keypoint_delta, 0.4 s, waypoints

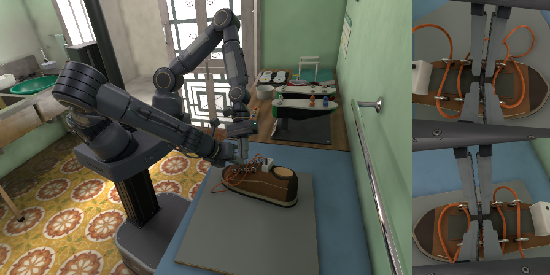R 52 546 698, 64 70 33, 74 -43 -52, 5. L 74 547 728, -4 73 -68, -74 43 51, 5. Base. Camera 672, -6 53 85, 99 11 0

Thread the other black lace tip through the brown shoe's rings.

R501501500503497497496501502 L500500500490505506508495494 B500500500
